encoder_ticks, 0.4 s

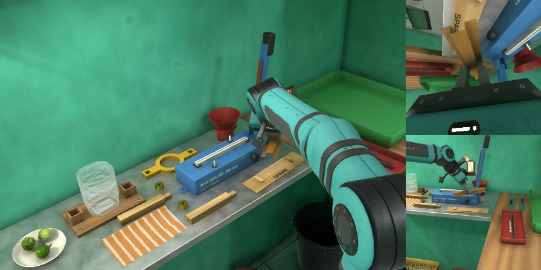R joints 51 -6 110 -20 49 37, 420 -526 958, 11 -52 -84, 98 20 0, 18. Camera 29 486 1656, 45 -72 -53, -87 -49 -7
2624,1980,3297,1826,2600,2470,18

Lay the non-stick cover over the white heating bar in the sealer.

2464,2031,3214,1687,2838,2927,16
